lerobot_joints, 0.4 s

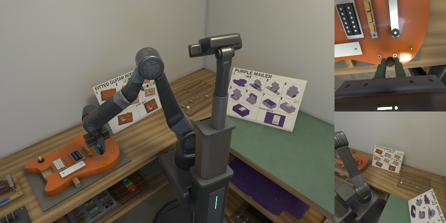R joints -79 28 95 0 57 65, 208 411 971, 0 -1 -100, 25 -97 1, 21. Torso joints 453. Base. Camera -783 451 1869, 75 -31 -59, -40 -91 -4
{"j1.pos": -78.8, "j2.pos": 28.3, "j3.pos": 95.2, "j4.pos": -0.1, "j5.pos": 56.9, "j6.pos": 64.5, "grip.pos": 19, "t1.pos": 452.9, "forward.pos": 0.0, "left.pos": 0.0, "turn_left.pos": 0.0}

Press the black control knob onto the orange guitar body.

{"j1.pos": -81.0, "j2.pos": 33.1, "j3.pos": 91.6, "j4.pos": 0.1, "j5.pos": 55.3, "j6.pos": 66.6, "grip.pos": 0, "t1.pos": 452.9, "forward.pos": 0.0, "left.pos": 0.0, "turn_left.pos": 0.0}
